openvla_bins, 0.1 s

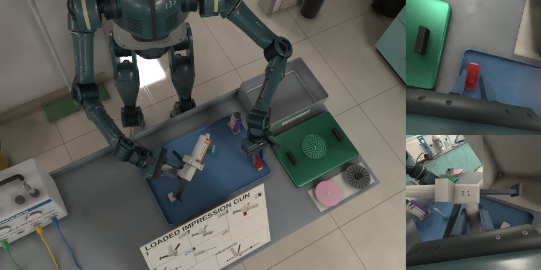R -82 132 1419, 86 39 34, -28 90 -34, 25. L 205 89 1531, 10 67 73, -87 42 -26, 30. Base. Camera 1471, 7 -40 -91

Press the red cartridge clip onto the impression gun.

128 128 128 128 128 128 1 128 130 131 128 128 128 69 128 128 128
